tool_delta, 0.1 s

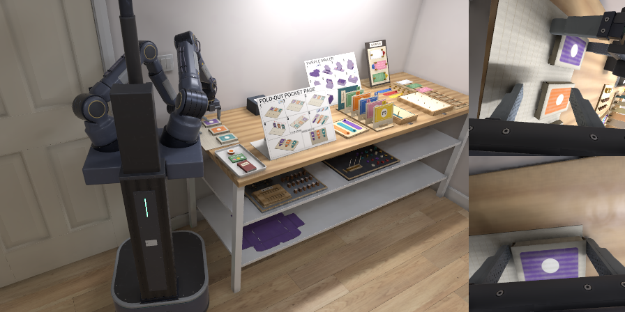R -125 930 1839, 1 100 1, 89 -1 45, 104. L -150 905 1721, 54 68 49, 51 -73 45, 64. Base. Camera 945, 1 53 84, 100 -2 0

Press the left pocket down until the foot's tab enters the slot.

R501501499500500500501 L499498504499500500501 B500500500
